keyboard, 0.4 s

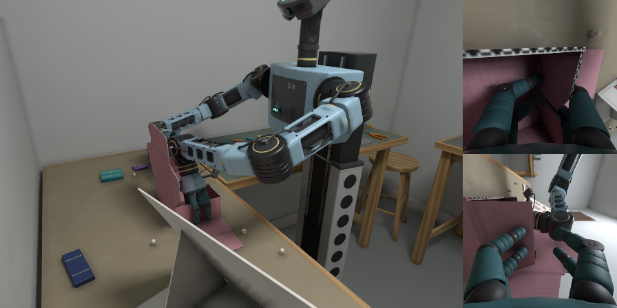R -183 361 936, 46 2 -89, 1 -100 -2, 43, tips 19 -29 131, 19 30 132, -19 30 131, -19 -29 131. L -84 507 761, 27 91 -32, 39 -41 -83, 0, tips 19 11 131, 19 -3 128, -19 -2 126, -19 11 132. Base. Camera 521, 0 37 93, 100 -1 0

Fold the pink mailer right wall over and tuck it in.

R> a6 f33 w7 i7 j4 z2 thumb 0 -1 1 ring 0 -1 1
